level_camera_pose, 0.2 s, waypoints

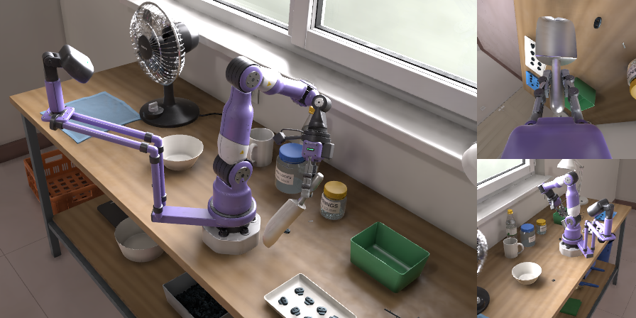R 182 765 1039, -14 85 -51, 38 52 76, 18. Camera 924, 1 55 84, 100 -2 0
R545691510486585449538552576018

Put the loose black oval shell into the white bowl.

R545694508481583448523555580000
